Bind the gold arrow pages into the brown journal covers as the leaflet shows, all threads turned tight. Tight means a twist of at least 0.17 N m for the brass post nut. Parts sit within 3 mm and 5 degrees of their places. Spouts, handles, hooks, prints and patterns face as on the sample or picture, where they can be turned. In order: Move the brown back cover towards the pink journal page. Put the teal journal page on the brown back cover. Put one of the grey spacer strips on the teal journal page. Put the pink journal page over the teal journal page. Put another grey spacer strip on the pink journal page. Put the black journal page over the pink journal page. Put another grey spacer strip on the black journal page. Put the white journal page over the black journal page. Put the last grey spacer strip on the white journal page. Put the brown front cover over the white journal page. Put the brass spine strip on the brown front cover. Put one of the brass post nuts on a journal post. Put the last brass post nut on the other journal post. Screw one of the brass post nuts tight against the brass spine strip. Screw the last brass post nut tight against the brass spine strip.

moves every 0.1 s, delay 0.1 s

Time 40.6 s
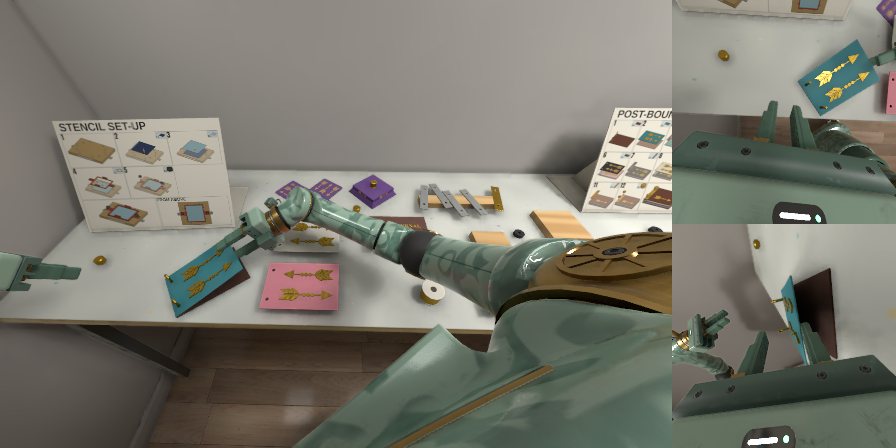C548 R437618338414537465531593522046e545595317 L384595308509588547598500481019e377556211 E466547

hold
hold
hold
hold
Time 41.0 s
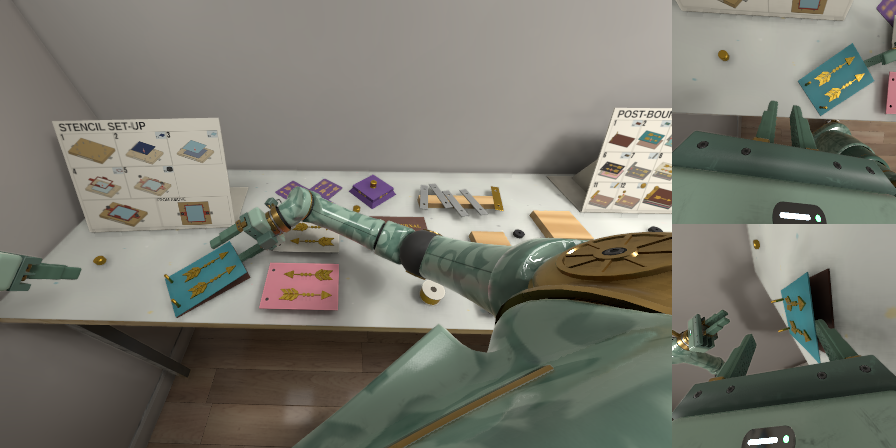C548 R437618338414537465531593522083e545595317 L384595308509588547598500481019e377556211 E466547

hold
R506496504
R512492508
R515486511
R518481512500500499500
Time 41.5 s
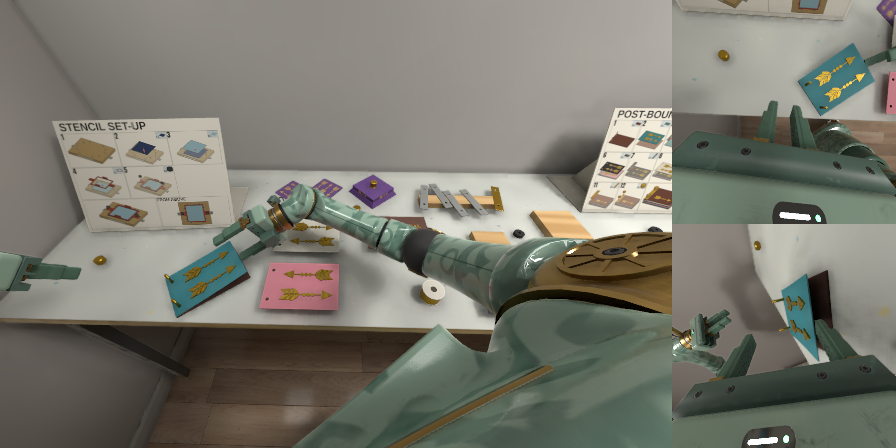C548 R441616340414537466531593522083e548594319 L384595308509588547598500481019e377556211 E466547

R526479514501502495500
R536481517502505492496e533489510
R545489519502507489500e540488507
R551497519502509486495e543484506
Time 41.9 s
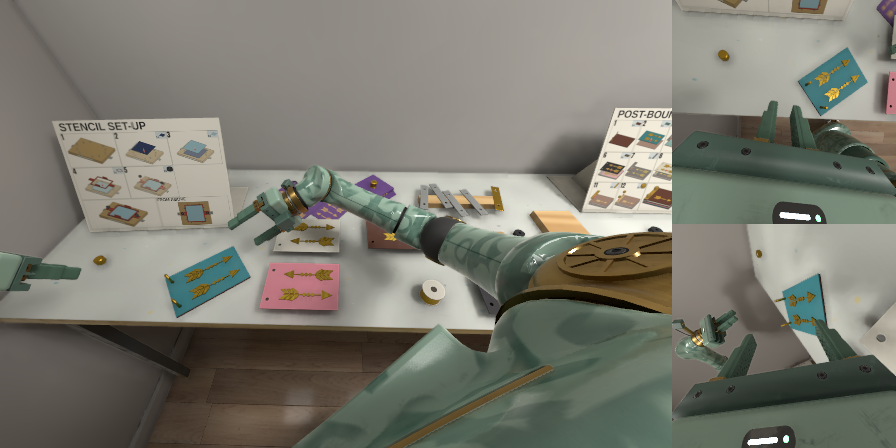C548 R453608347415545471540589521079e562588323 L384595308509588547598500481019e377556211 E466547

R553502520503510485500e543481504
R553503520503509485495
R554504520503509485500
R554504520503509485495
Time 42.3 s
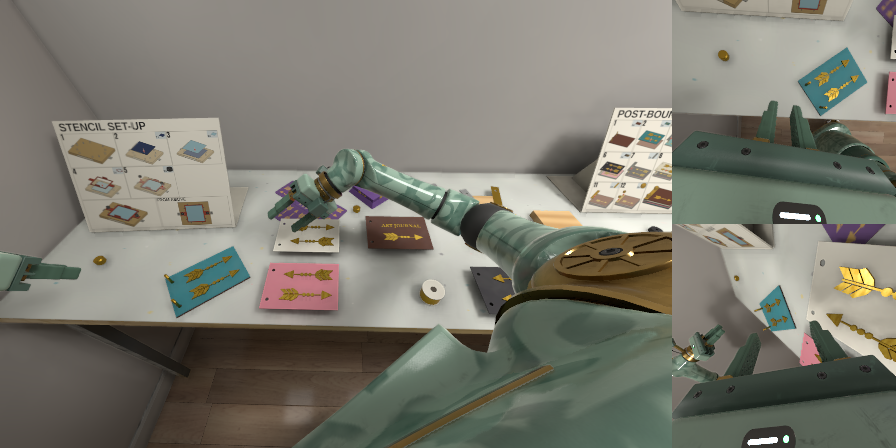C548 R476608355424563484561577517069e579580324 L384595308509588547598500481019e377556211 E466547

R554504520503509485500
R554504521503510485495
R555504520503510485500
R555503520503509485495
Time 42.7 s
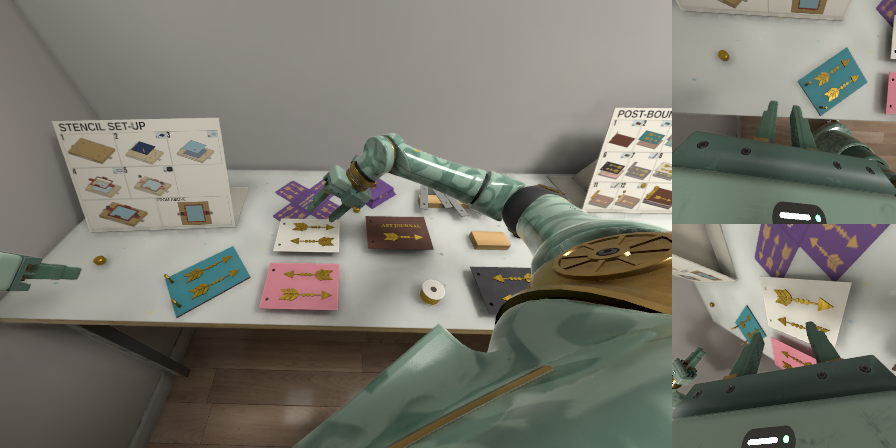C548 R499610364438579498578562510059e593569323 L384595308509588547598500481019e377556211 E466547

R555502520503509484500
R555502520504509484495
R555502520504510485500
R556503519503510485495
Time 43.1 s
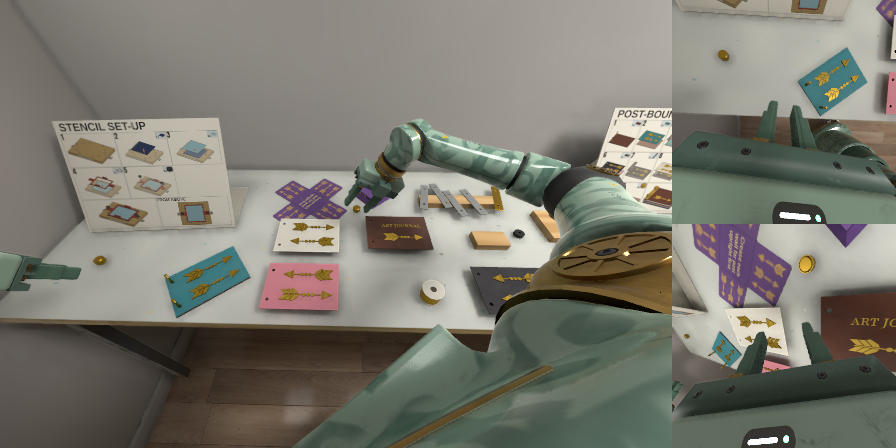C548 R523611372458590509591542501049e602558320 L384595308509588547598500481019e377556211 E466547

R556502519503510485500
R555501520503509485496
R556503520503509484500
R555505519503509484500
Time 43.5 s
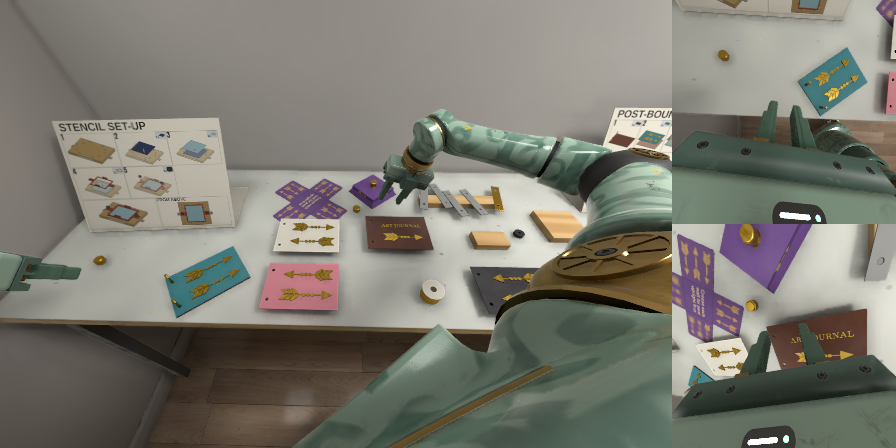C548 R547612380480596518597522488040e607552318 L384595308509588547598500481019e377556211 E466547

R551508517503509486500
R545512515503508488500
R533513510502506491500
R522511507502504493497
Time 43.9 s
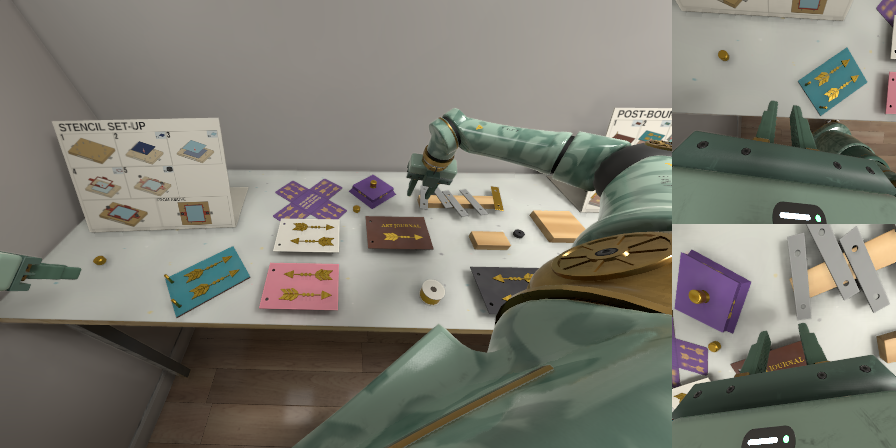C548 R568616387502597522597504477040e608550317 L384595308509588547598500481019e377556211 E466547

R511506503
hold
hold
R499500500
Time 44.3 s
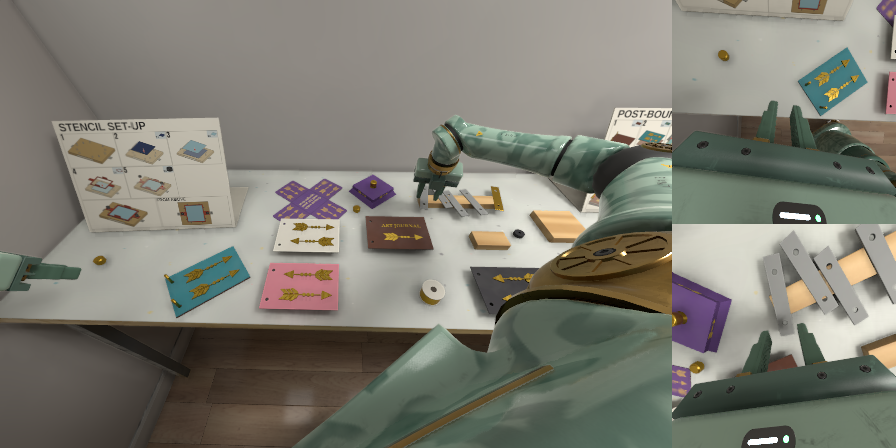C548 R572618388507597523597500474037e608551317 L384595308509588547598500481019e377556211 E466547

hold
hold
hold
R501506500500501500500
R501513500
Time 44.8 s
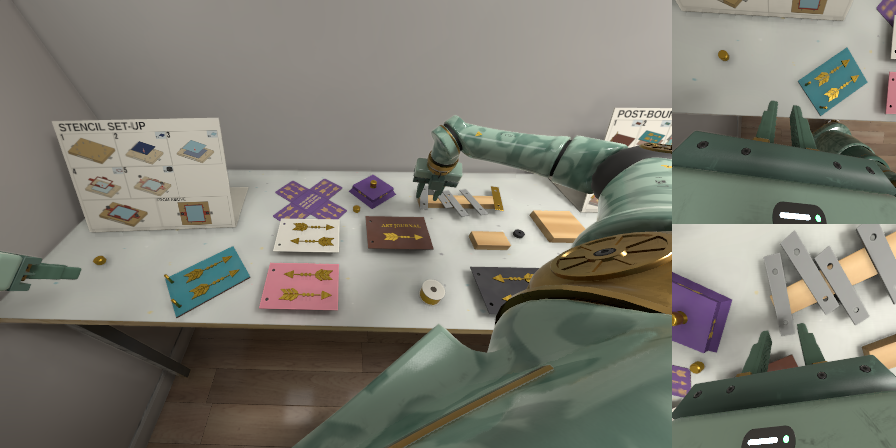C548 R572618388507597523597500474037e608551317 L384595308509588547598500481019e377556211 E466547

R501516500500501500500
R502515500
R501513500
R500511499
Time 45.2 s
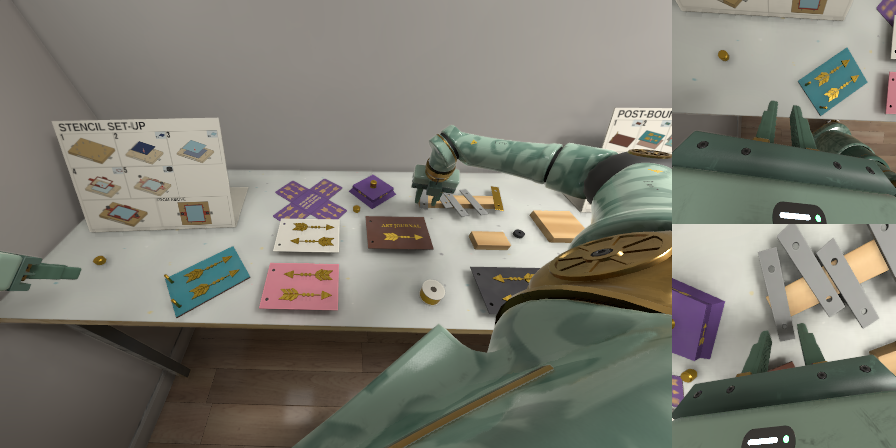C548 R572625389507597523596500473037e606554317 L384595308509588547598500481019e377556211 E466547

R500506499
hold
hold
R500499500500501501463
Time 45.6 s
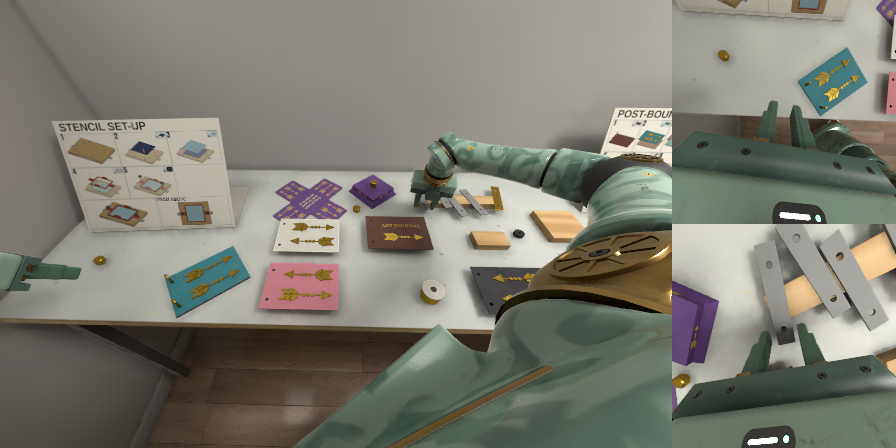C548 R572627389507597523596500473037e606555317 L384595308509588547598500481019e377556211 E466547

hold
R501500500500500500500
hold
hold
hold
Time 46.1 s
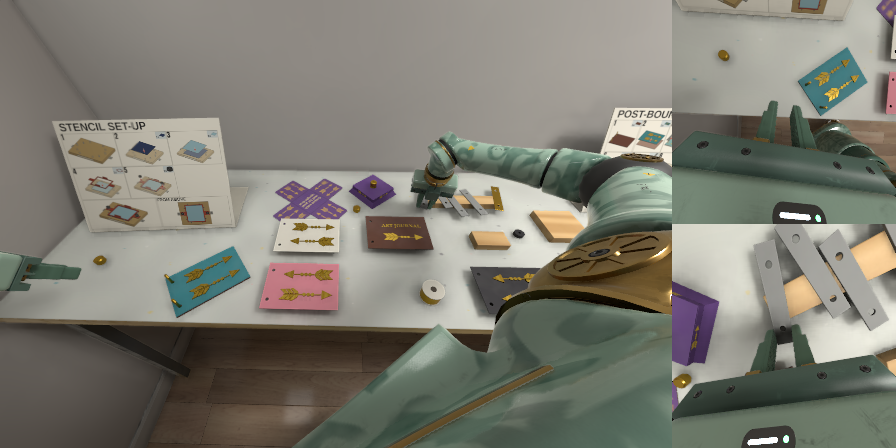C548 R573627389506597523596500472023e606555317 L384595308509588547598500481019e377556211 E466547

R500490499
R498479498
R487475493500498500500
R474478486500495500500
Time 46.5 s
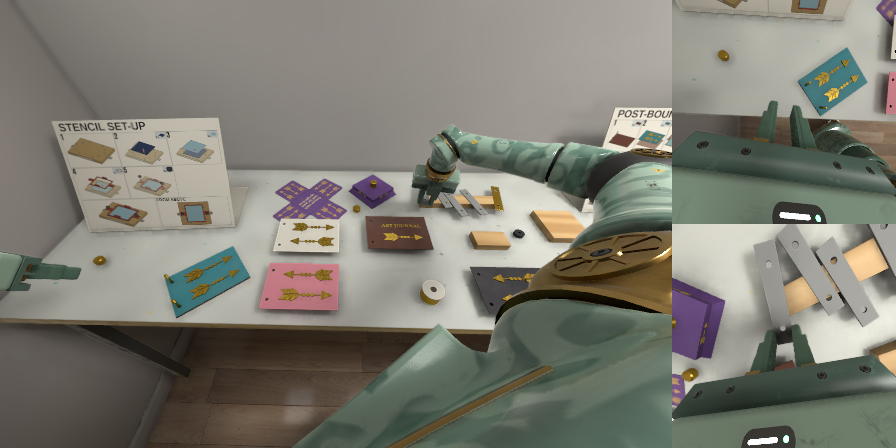C548 R570621387506597523596500474023e607552317 L384595308509588547598500481019e377556211 E466547

R463486480500493500500
R456494476500492500500
R452499474500492500500
R452499473500492500500
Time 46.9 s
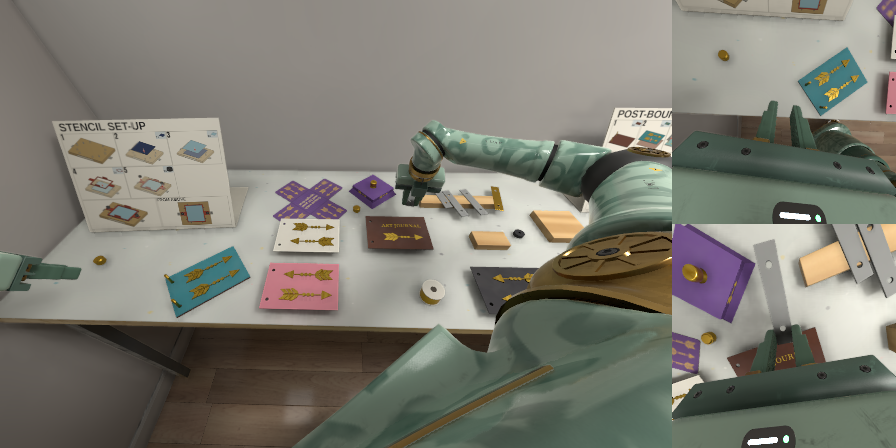C548 R552617378504597524599500484023e605555319 L384595308509588547598500481019e377556211 E466547

R452499474500492501500
R452499474500492501500
R452499474500491500500
R452499474500491500500
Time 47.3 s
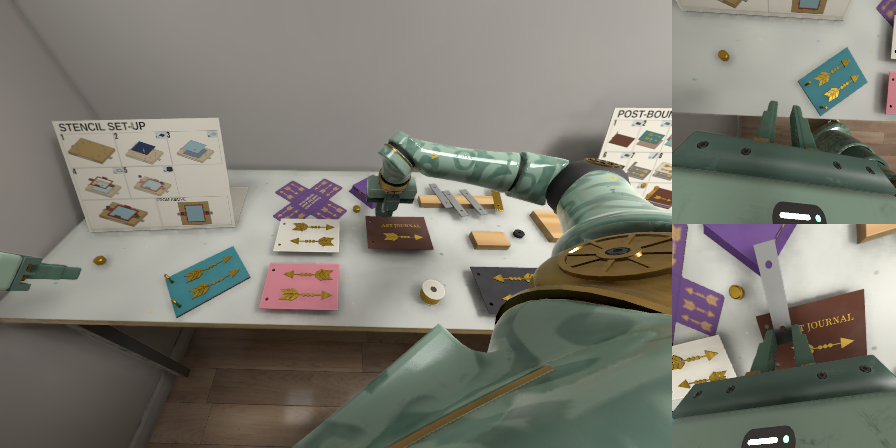C548 R531617367501597525600500496023e596562324 L384595308509588547598500481019e377556211 E466547

R452499474500492500500
R452499474500492500500e468505517
R452499474500492500500e466496519
R453498474500491501500e463492518
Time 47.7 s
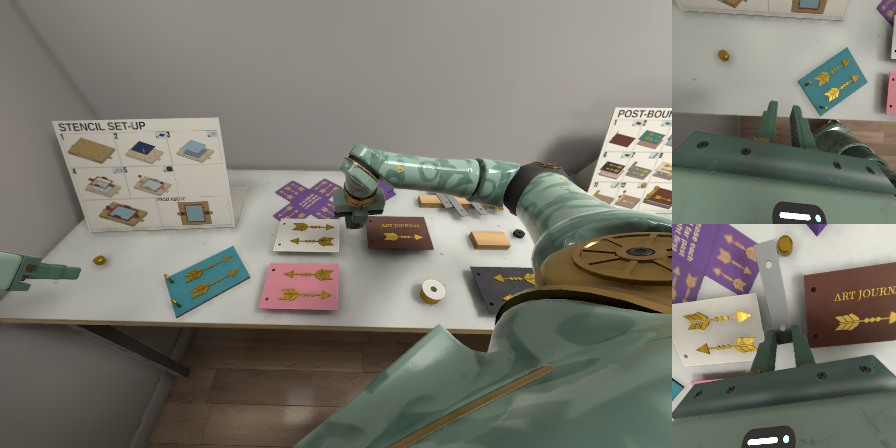C548 R511617356498597525600499508023e582564331 L384595308509588547598500481019e377556211 E466547

R453499473499491501500e461492516
R453499473499492500500e457489516
R453499474500492500500e454486514
R453499475500492500500e452484511
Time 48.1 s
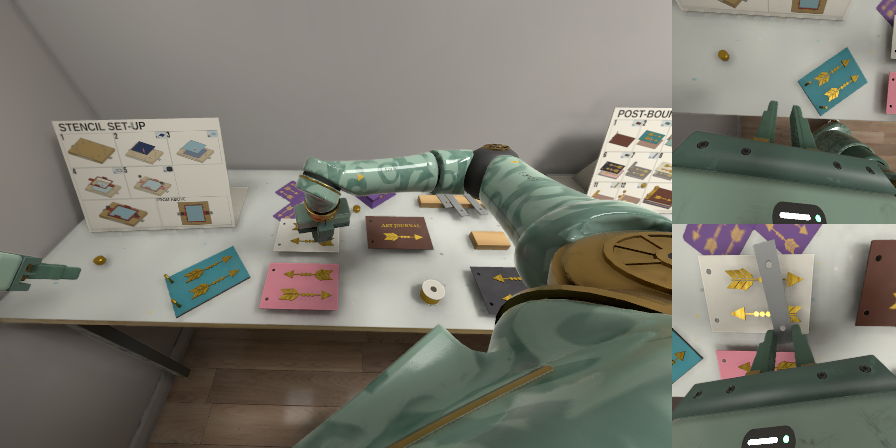C548 R490617345495597524598500521023e564560338 L384595308509588547598500481019e377556211 E466547

R454499474500492500500e452488506
R453499474500492500500e451491502
R453499474500491501500e451492498
R453499474500491501500
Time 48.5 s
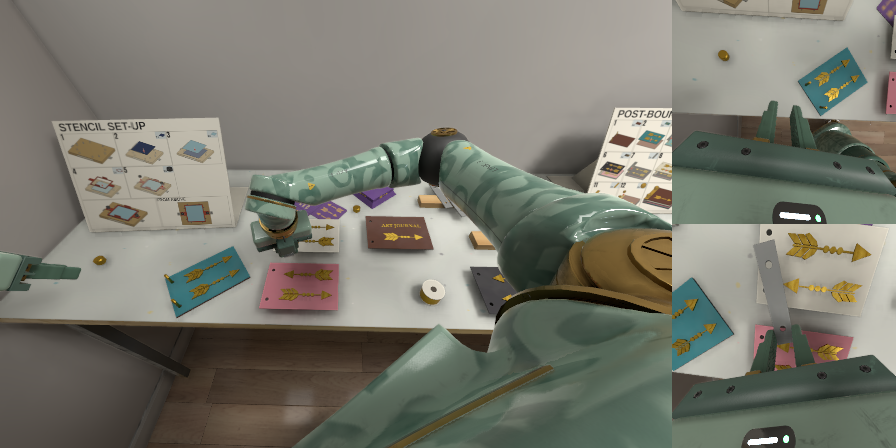C548 R469617335493597523595499533023e542555339 L384595308509588547598500481019e377556211 E466547

R453499474500492501500
R453499474500492500500e452494487
R453498474500492500500e452492484
R452498473500492501500
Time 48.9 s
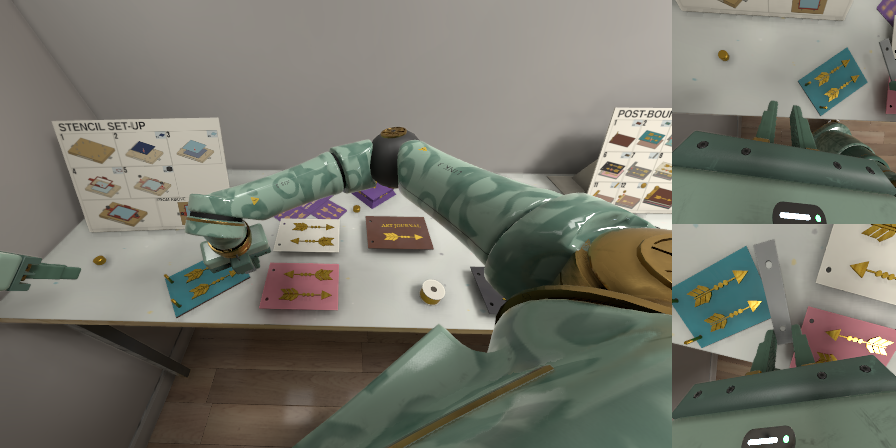C548 R448617324490597522590499544023e521553334 L384595308509588547598500481019e377556211 E466547

R452499473500491501500
R453499474500491501500
R457500476500492501500
R463501479500494501500
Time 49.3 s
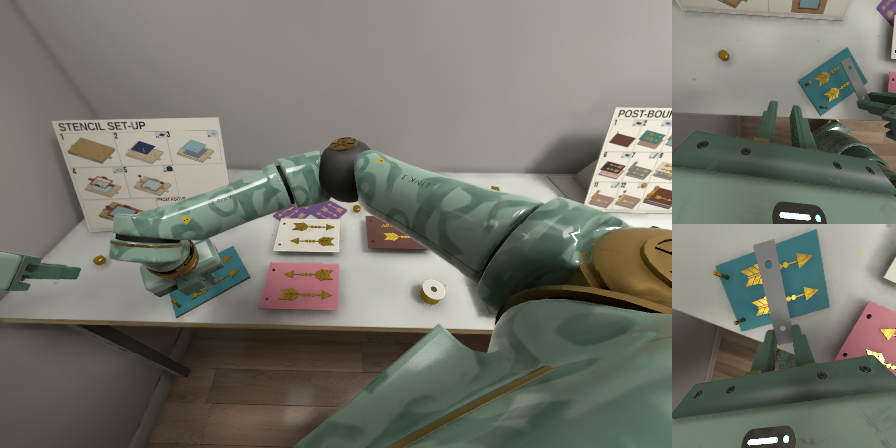C548 R428616313488597520584499554022e503553322 L384595308509588547598500481019e377556211 E466547

R475505486500496501500
R487509492500497501500
R496507498
R499502500500500500500
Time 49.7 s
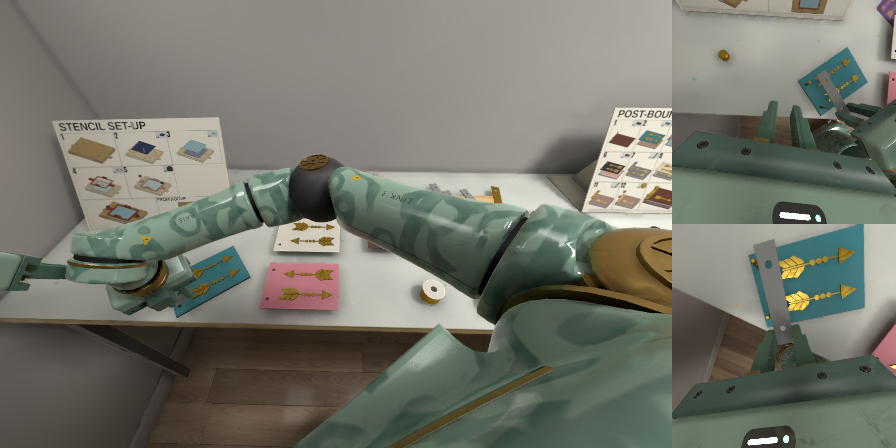C548 R421619309486597520581500558022e497555316 L384595308509588547598500481019e377556211 E466547

hold
hold
R501500500
hold
hold
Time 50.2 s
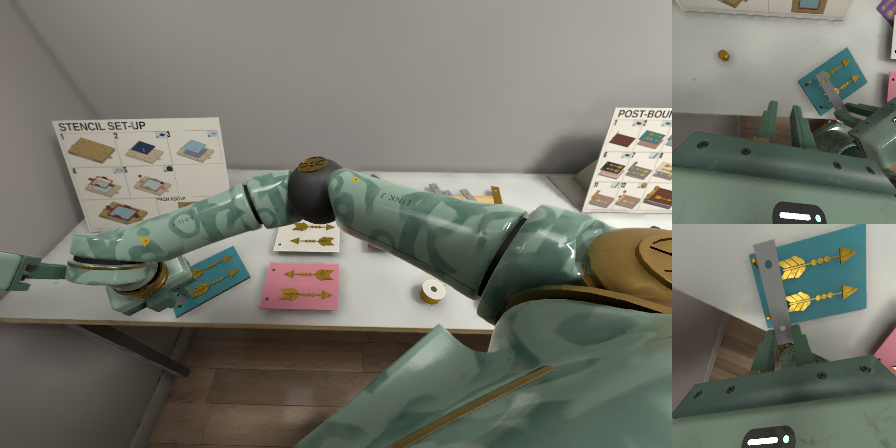C548 R421619309486597520582500558022e497555316 L384595308509588547598500481019e377556211 E466547

hold
R495502500
R489504500499500500500
R485505500
R486506500499500500500
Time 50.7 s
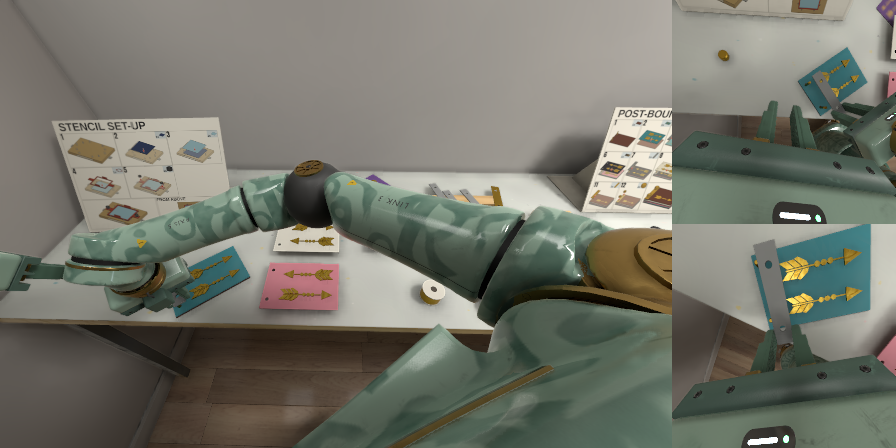C548 R418621309487597519582500558022e494556312 L384595308509588547598500481019e377556211 E466547

R492506500
R497505500
R500505500
R500505499
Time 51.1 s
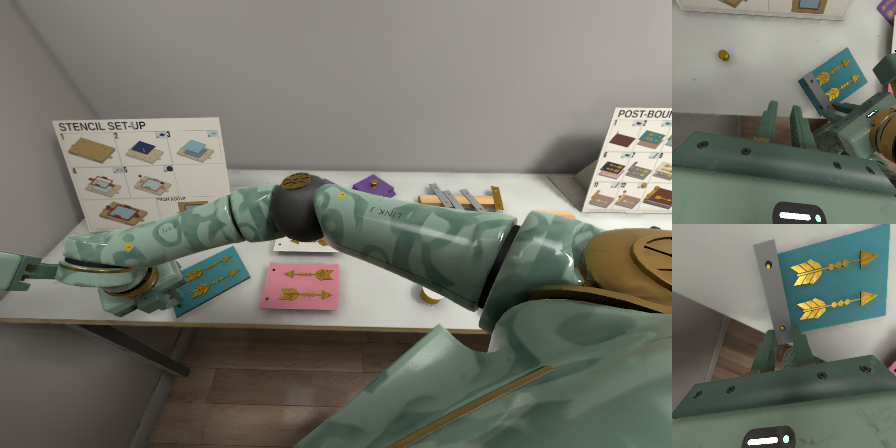C548 R415623310487597518582500558022e492558310 L384595308509588547598500481019e377556211 E466547

hold
hold
hold
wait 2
R501499500
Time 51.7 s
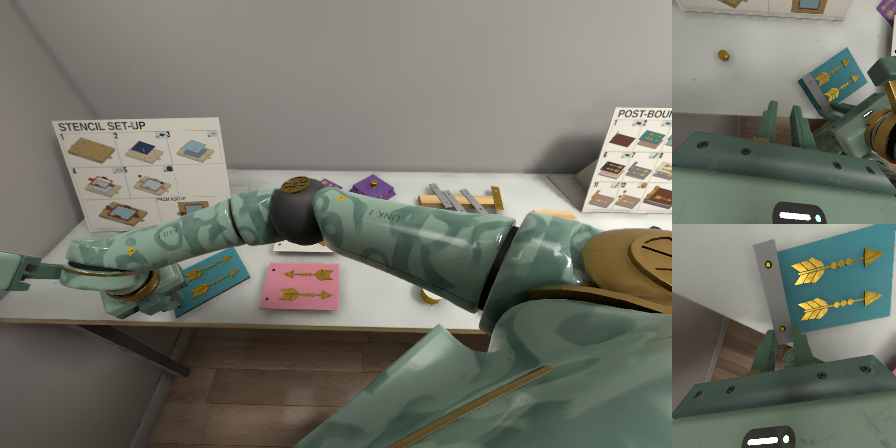C548 R415625309487597518582500558022e492558309 L384595308509588547598500481019e377556211 E466547

hold
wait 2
R501504499
R501508499
R500511500
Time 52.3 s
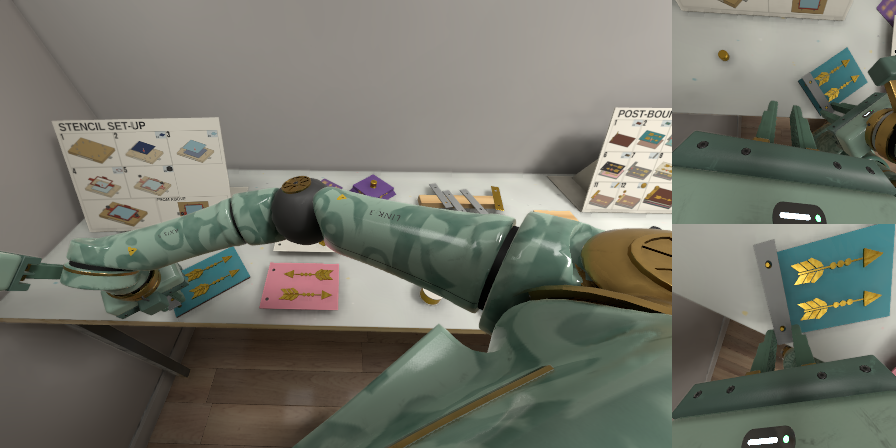C548 R415626309487597518582500558022e492559309 L384595308509588547598500481019e377556211 E466547

R500511500
R500514500
R500517500499500499510
R500517500499499498508
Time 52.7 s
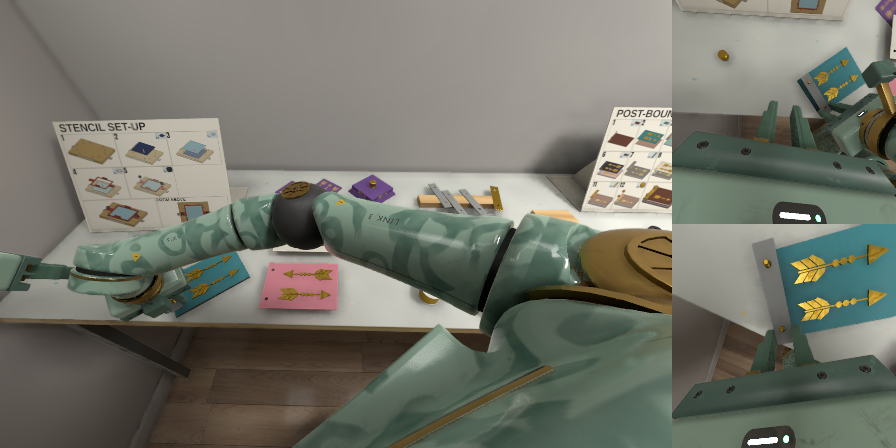C548 R414628310486597519582500558023e491562308 L384594308509588547598500481019e376556211 E466547

hold
R501498499500500500500
hold
hold
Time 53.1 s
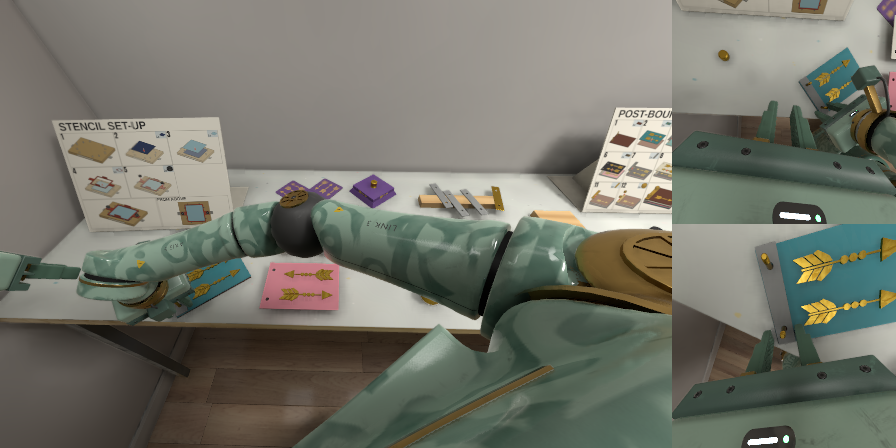C548 R415631310487597519581500558031e491562307 L384594308509588547598500481019e377556211 E466547

hold
hold
R501490500
R501480500
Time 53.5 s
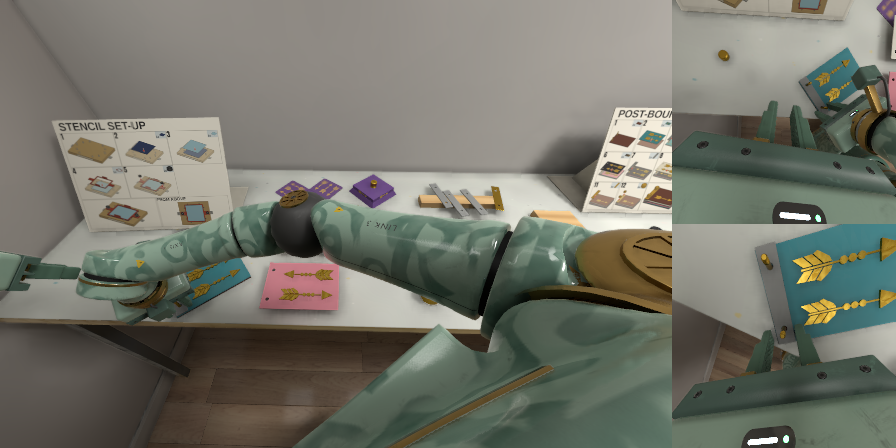C548 R415631309487597518581500558031e492561307 L384594308509588547598500481019e377556211 E466547

R503472500
R508470500499502502500
R523477502496504505500
R539487504494507509503
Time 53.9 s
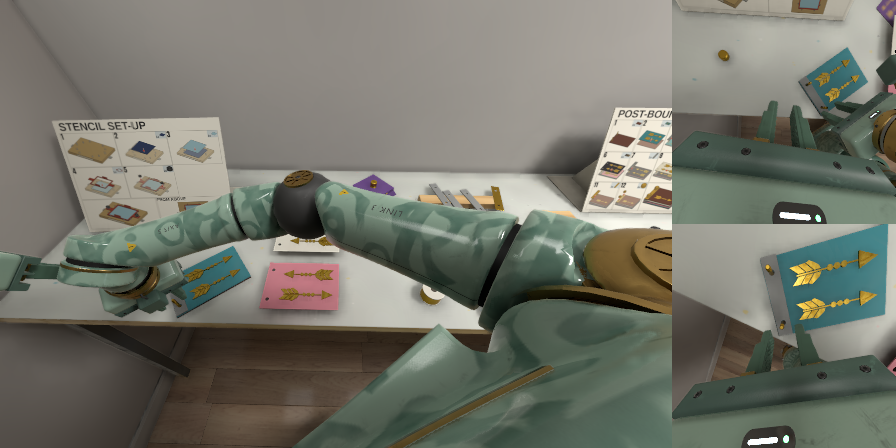C548 R417620310485597518582502557031e498555317 L384595308509588547598500481019e377556211 E466547

R548492505493509511500
R550493505493509511507e561515536
R549493504493509511500
R548494504494509512513
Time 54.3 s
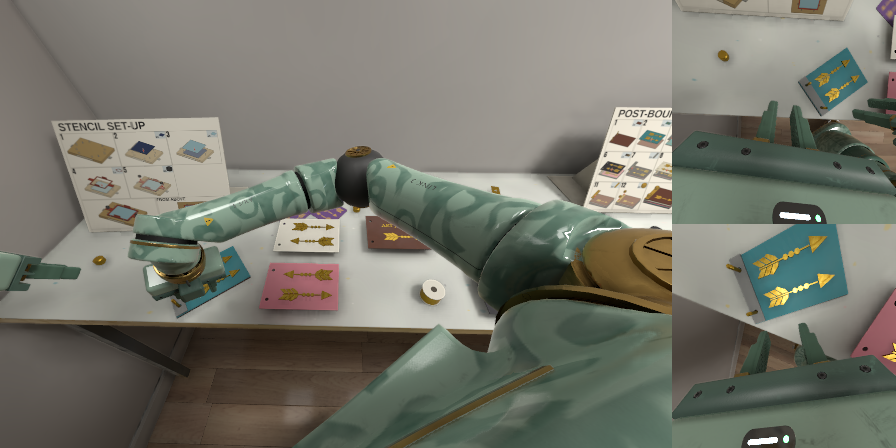C548 R436616312471595512587521545041e523561332 L384595308509588547598500481019e377556211 E466547

R549495505494509513500
R549495506494509513516
R549495506494510513500
R548495505494510514512
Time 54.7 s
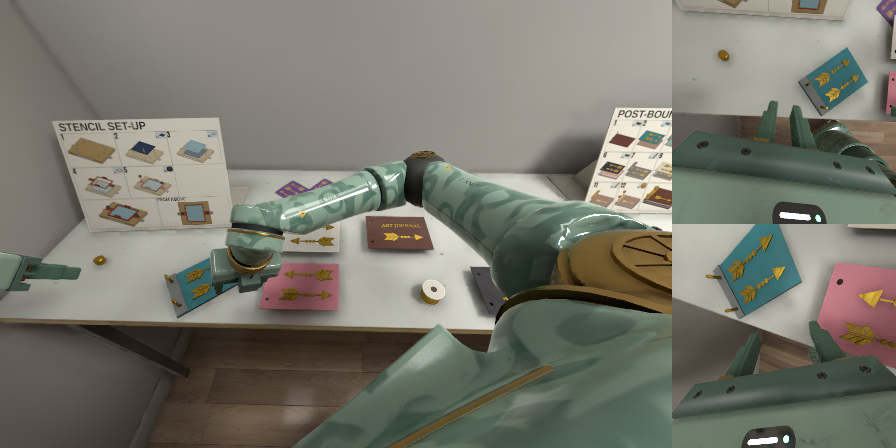C548 R457613314454588510586541531070e552567336 L384595308509588547598500481019e377556211 E466547

R548496505495509515500
R546497506495509516507
R539498506496508515500
R531499504497507513500
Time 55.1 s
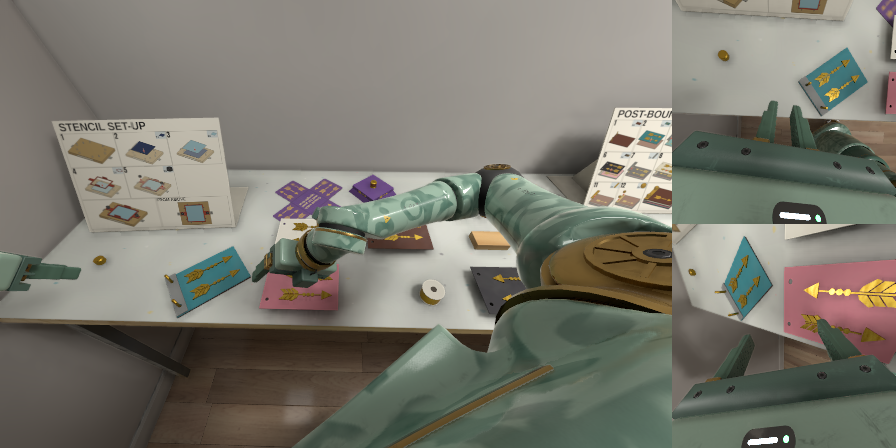C548 R477611316437577511578561516089e584568328 L384595308509588547598500481019e377556211 E466547

R527500503497506512500
R524500503498505512500e543499470
R520500503498504511500e537508466
R519501503499504510500e531508466
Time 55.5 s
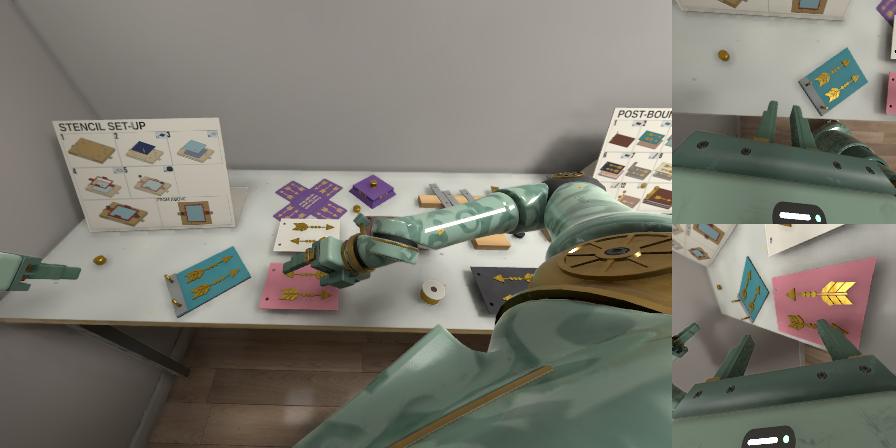C548 R488611318425565515566574509089e602568316 L384595308509588547598500481019e377556211 E466547

R518501504499504509500e528503469
R518501503499504509500e525500470
R519501504499505510500e524499468
R522502504498505512500e524498465
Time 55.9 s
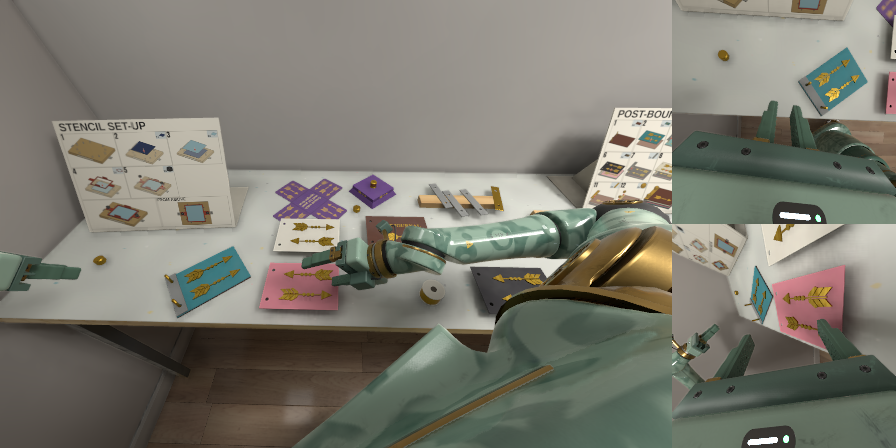C548 R496611319418554518556583505089e613568303 L384595308509588547598500481019e377556211 E466547

R523502504498505513500e522498463
R522502504499505511500e518499466
R519501503500504509500e513500471
R512501502500503506500
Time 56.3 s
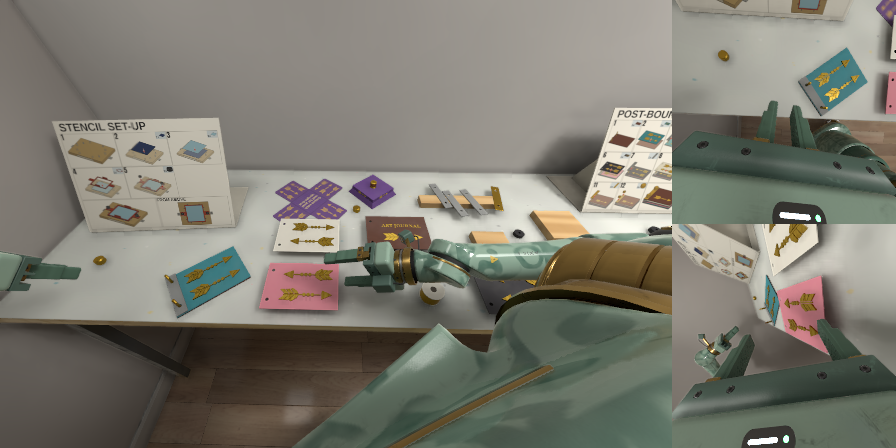C548 R505612320411540522541591500089e621566290 L384595308509588547598500481019e377556211 E466547

R505500501
hold
hold
hold
hold
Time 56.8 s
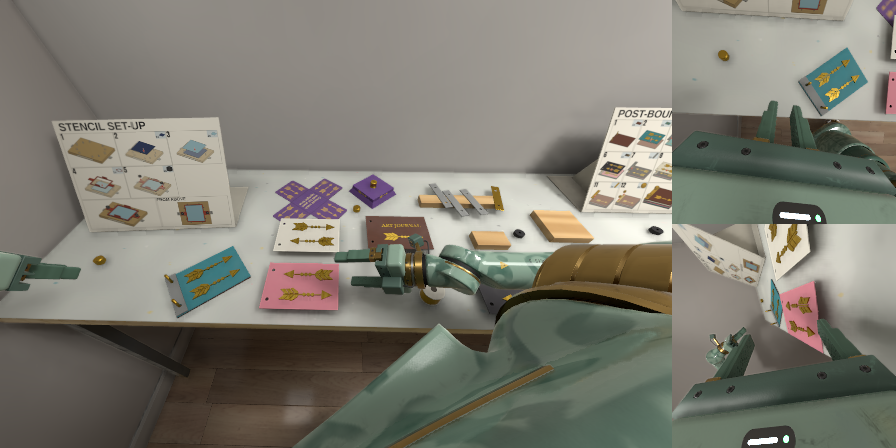C548 R507612321410537523537593499089e621566287 L384594308509588547598500481019e377556211 E466547

hold
R499500499
hold
R499500500
R500500500
hold
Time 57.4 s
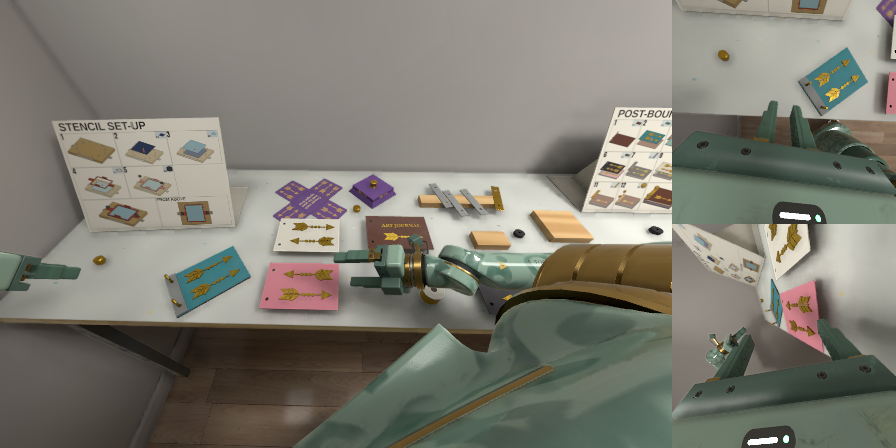C548 R507612321410537523537593499089e621567287 L384594308509588547598500481019e377556211 E466547

hold
R497504500
R492509501
R488513502
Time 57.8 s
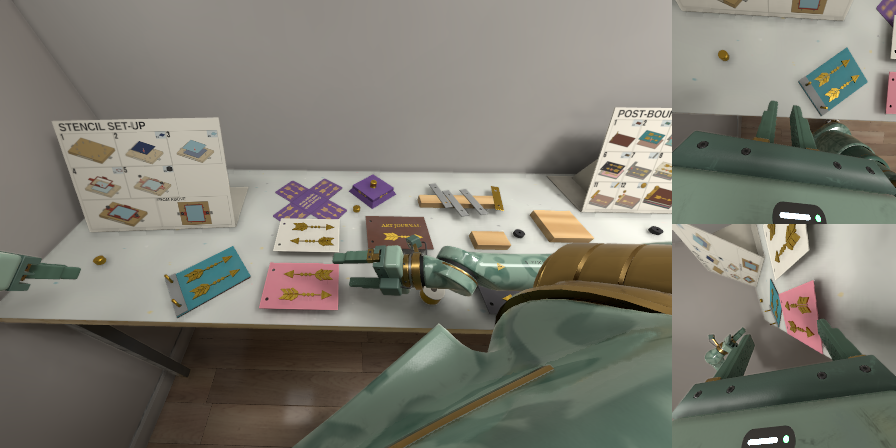C548 R505614321410537524537593499089e620570288 L384594308509588547598500481019e377556211 E466547

R486515502499500501500e488524499
R485512501
R484507500500500500500
R485504500
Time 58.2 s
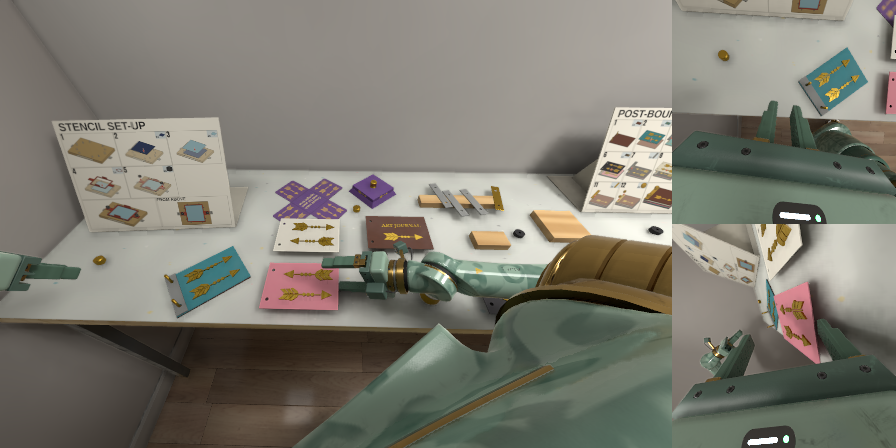C548 R499619322410536524537593499089e615580287 L384594308509588547598500481019e377556211 E466547

R487503500e489517496
R492501499
R497500499
hold
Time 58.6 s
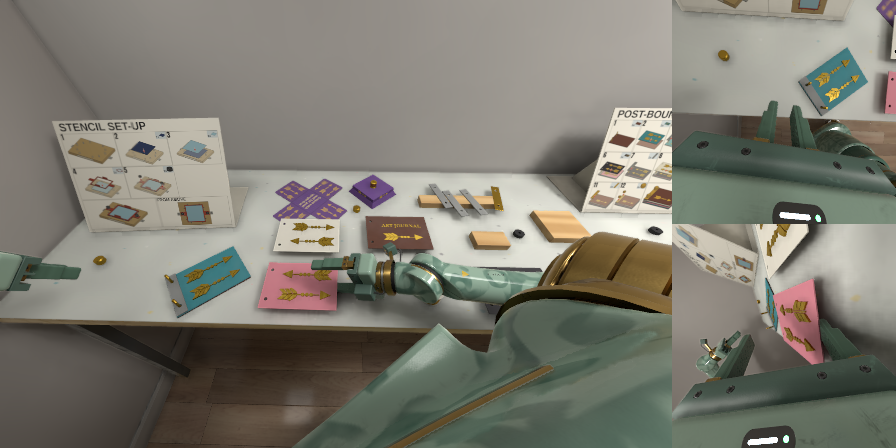C548 R495620322410536524537593499089e611585286 L384595308509588547598500481019e377556211 E466547

hold
R500499500500500500460
R500499500500500500460
R500499500500500500460
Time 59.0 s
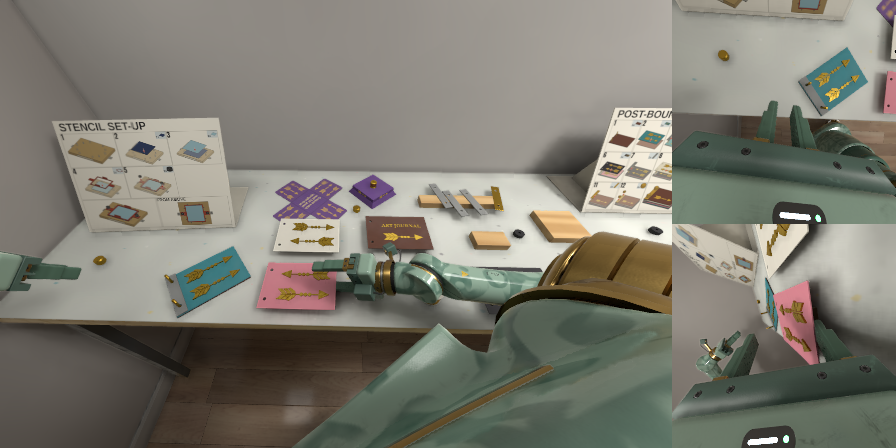C548 R495620322410536524537593499048e611585286 L384595308509588547598500481019e377556211 E466547

R501500500500500500460
R501500500500500500463
hold
hold
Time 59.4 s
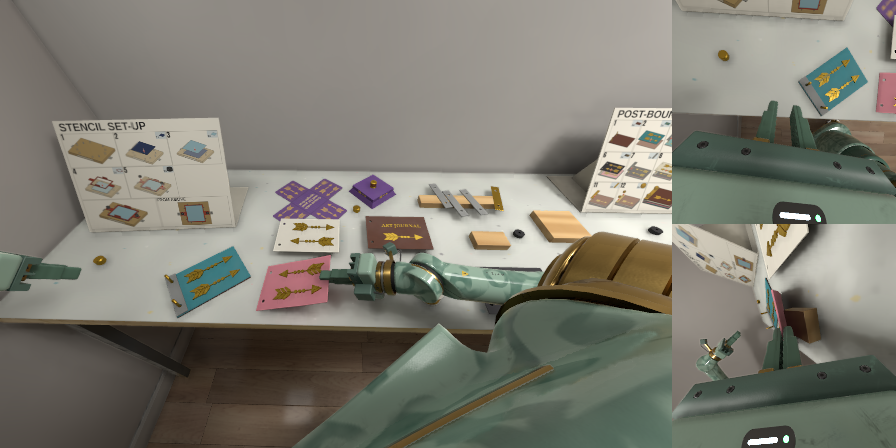C548 R495620322410536524537593498002e611584286 L384595308509588547598500481019e377556211 E466547

hold
R502490499
R504479500500499499500e506493499
R497471504499496496500e502488517
R486466509498493494500
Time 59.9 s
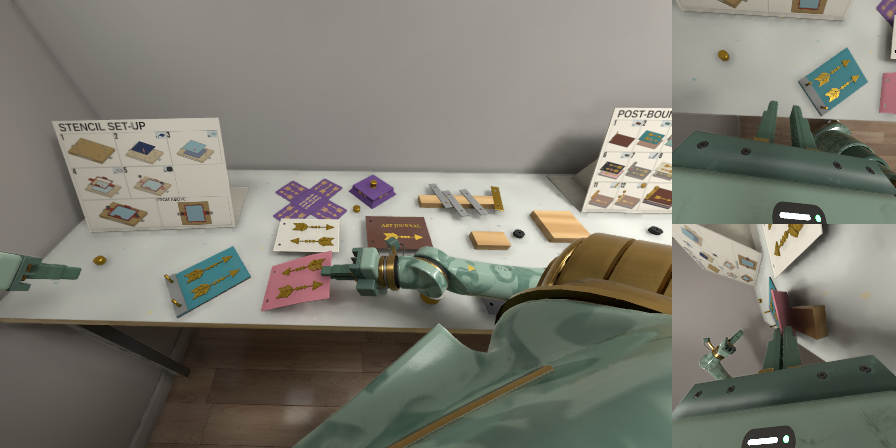C548 R495613323410539521539592499002e612582289 L384595308509588547598500481019e377556211 E466547

R475467514498490491500e478493548
R468472516498488490500e464506546
R461479517498485493500e454511544
R457486518498484496500e448510541
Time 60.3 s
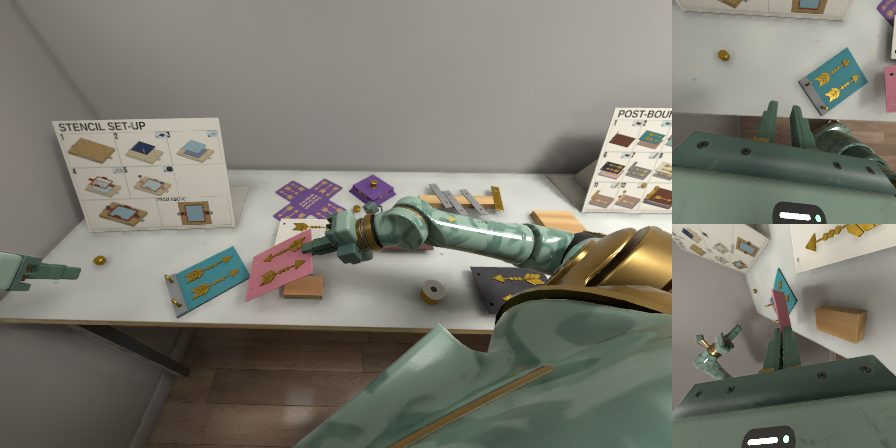C548 R482601329414550505550586503002e599582308 L384595308509588547598500481019e377556211 E466547

R454494520498483500500e446511533
R454501520498483504500e446513523
R456507519498485509500
R460511518497487512500
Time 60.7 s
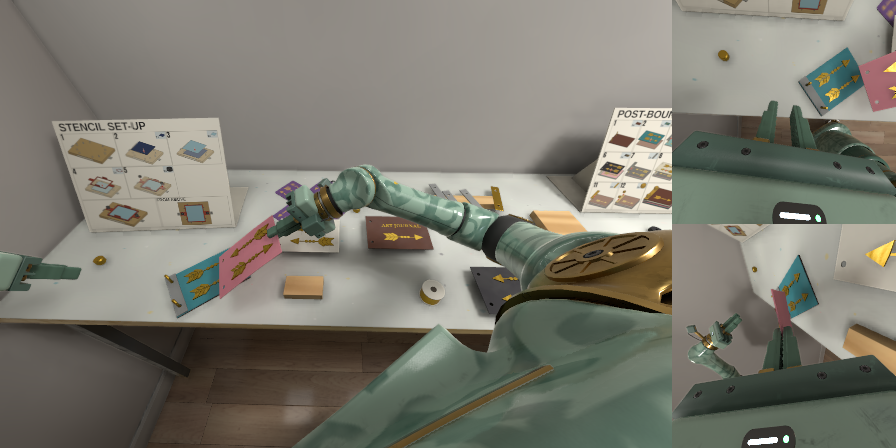C548 R463601338413546482544589512002e576588319 L384595308509588547598500481019e377556211 E466547

R465515516496488514500
R469517514496490514500
R471518511496492514500
R474518508497493512500
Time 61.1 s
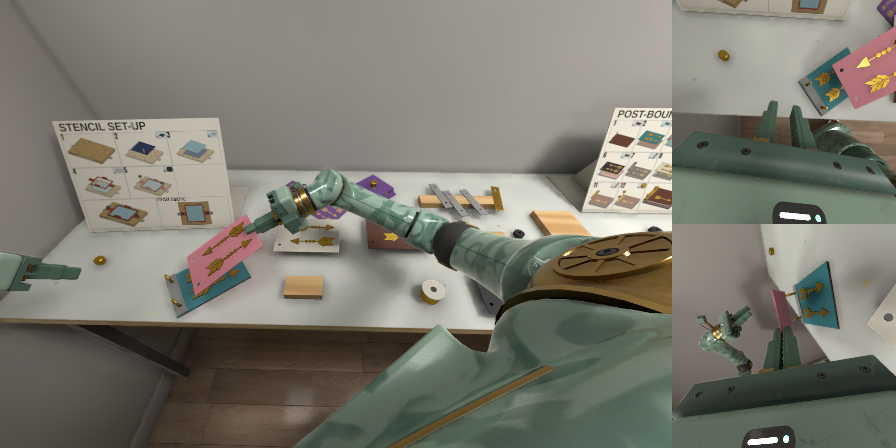C548 R449607344410526465523597512002e556593320 L384595308509588547598500481019e377556211 E466547

R479516502498496508500
R485513496
R493509495
R498503497500500500500
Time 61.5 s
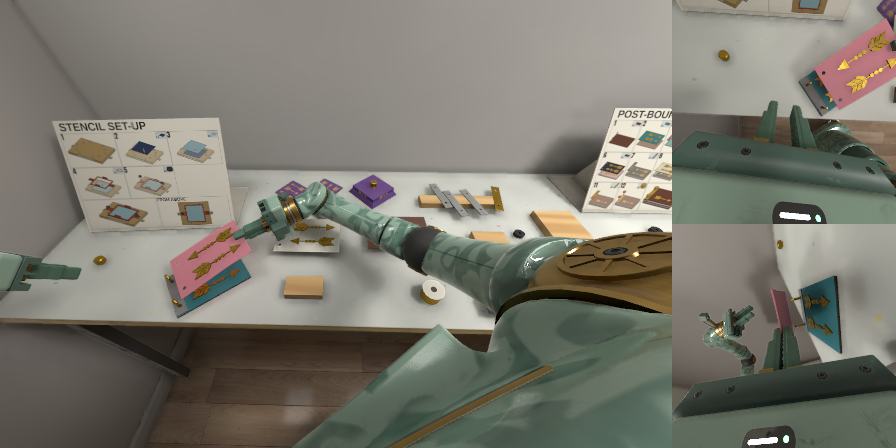C548 R442613344410519461516598511002e546594318 L384595308509588547598500481019e377556211 E466547

hold
hold
R501500500
hold
hold
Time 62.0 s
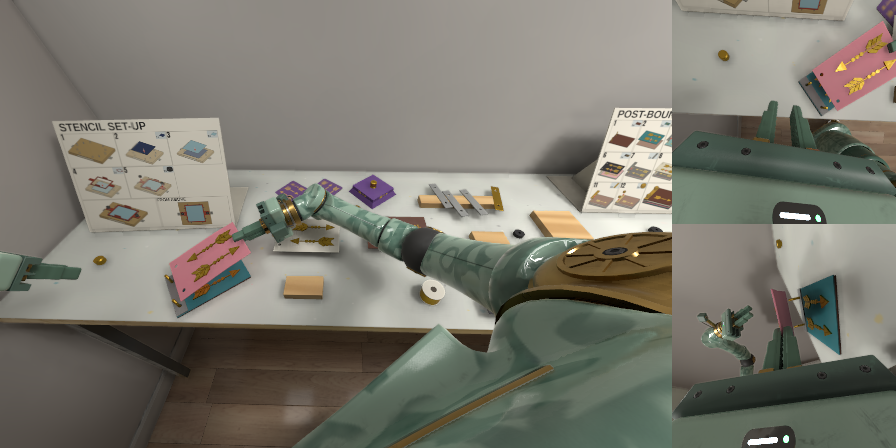C548 R442613344410519461516598511002e546594318 L384595308509588547598500481019e377556211 E466547

hold
hold
hold
R501499500
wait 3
R497501498500499501500
R494503497499498502500
R491505495
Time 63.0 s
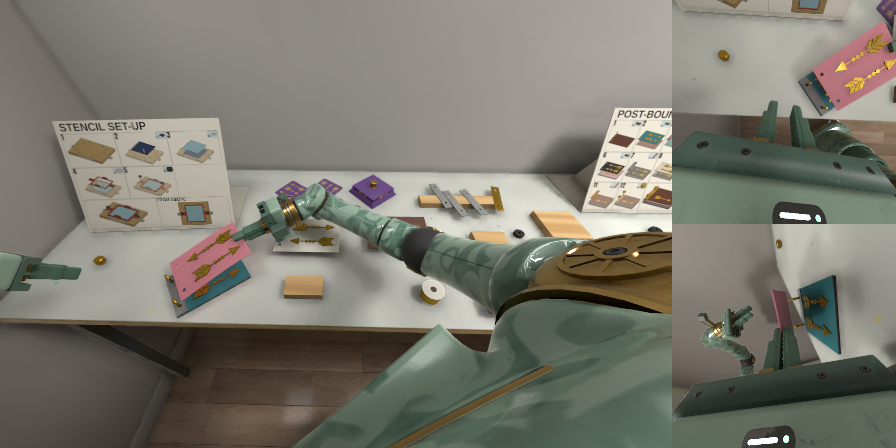C548 R442614344410518460515598510002e544594318 L384595308509588547598500481019e377556211 E466547

R490506493499500502500
R492506494
R495505495
R497504497
